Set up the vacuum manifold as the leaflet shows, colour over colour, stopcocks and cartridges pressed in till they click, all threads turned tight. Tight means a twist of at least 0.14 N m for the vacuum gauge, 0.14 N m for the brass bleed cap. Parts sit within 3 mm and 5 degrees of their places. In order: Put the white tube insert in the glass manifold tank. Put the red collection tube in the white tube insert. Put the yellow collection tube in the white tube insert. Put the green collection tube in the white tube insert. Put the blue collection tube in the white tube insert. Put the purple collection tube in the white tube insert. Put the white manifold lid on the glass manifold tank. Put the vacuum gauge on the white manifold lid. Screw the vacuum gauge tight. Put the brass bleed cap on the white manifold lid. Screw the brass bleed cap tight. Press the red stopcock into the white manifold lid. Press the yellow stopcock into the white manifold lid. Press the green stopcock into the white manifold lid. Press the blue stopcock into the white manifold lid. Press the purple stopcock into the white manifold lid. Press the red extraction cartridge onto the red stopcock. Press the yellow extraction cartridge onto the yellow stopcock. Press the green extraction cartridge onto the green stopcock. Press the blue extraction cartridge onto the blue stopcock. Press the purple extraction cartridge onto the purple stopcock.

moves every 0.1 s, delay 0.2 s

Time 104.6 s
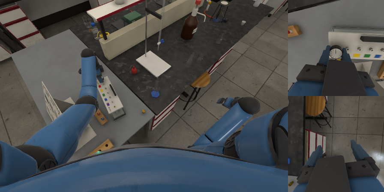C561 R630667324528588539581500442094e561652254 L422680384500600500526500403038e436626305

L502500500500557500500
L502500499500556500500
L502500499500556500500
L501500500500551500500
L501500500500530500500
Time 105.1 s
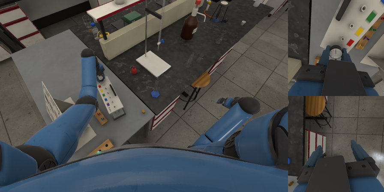C561 R630667324528588539581500442094e561652254 L422680384500600500427500431038e436626305

L501500500500510500500
hold
hold
L501500499500499500510
L501500499500499500509
L500500500500500500500
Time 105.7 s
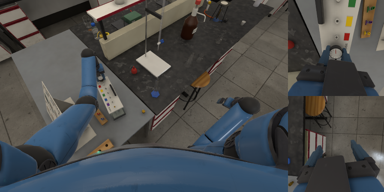C561 R630667324528588539581500442094e560652254 L422680384500600500407500464038e436625305

hold
hold
hold
L500500500500495500500
L500500500500475500500
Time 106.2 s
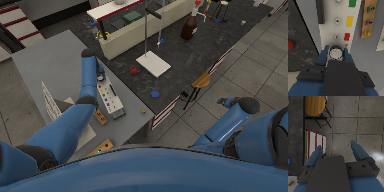C561 R630667324528588539581500442094e560652254 L422680384500600500407500463047e436626305

L500499500500455500500
L500499499500448500500
L500500499500447500500
L500500500500447500500
L500500500500447500500
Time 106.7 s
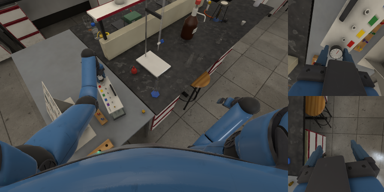C561 R630667324528588539581500442094e560652254 L422680384500600500450500413047e436626305

L500500500500447500500
L500500500500447500500
L500499500500447500500
L500499499500447500500
L500499499500447500500
